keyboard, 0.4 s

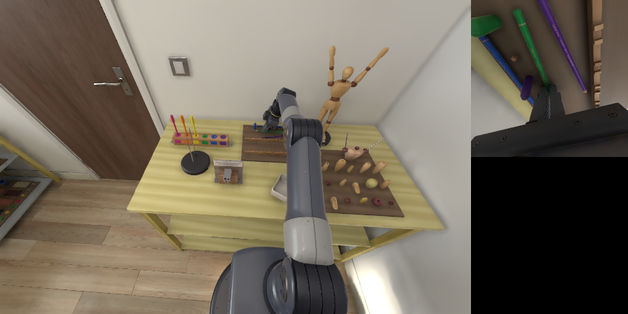R 157 639 730, -30 95 12, -10 9 -99, 6. Base. Head 4 50. Camera 662, 0 77 64, 100 0 0

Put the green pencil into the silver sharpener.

> a1 r27 s3 x6
